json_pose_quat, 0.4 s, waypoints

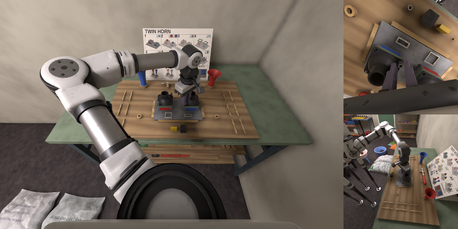R 687 -68 961, 0 0 -100, -66 75 0, 16. Base. Head 0 52. Camera 245 0 1424, 61 0 -79, 0 -100 0
{"arm": {"position": [0.687, -0.068, 0.961], "rotation": [0.002, 0.356, -0.935, 0.000], "gripper": 0.016}, "base": [0.000, 0.000, 0.000], "head": [0.001, 0.914]}

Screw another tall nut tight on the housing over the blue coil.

{"arm": {"position": [0.687, -0.068, 0.959], "rotation": [0.002, 0.630, -0.777, 0.001], "gripper": 0.000}}
